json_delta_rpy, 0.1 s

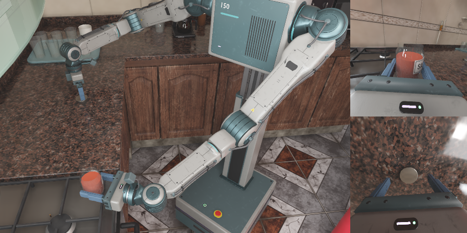R 443 -657 53, 0 0 -100, 46 89 0, 104. L 777 -145 106, 42 -91 0, -91 -42 0, 62. Camera 1026 385 820, -60 -47 -64, -62 78 1

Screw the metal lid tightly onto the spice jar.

{"left": {"position": {"x": 0.0, "y": 0.1, "z": 0.0}, "grip": 0.47}}
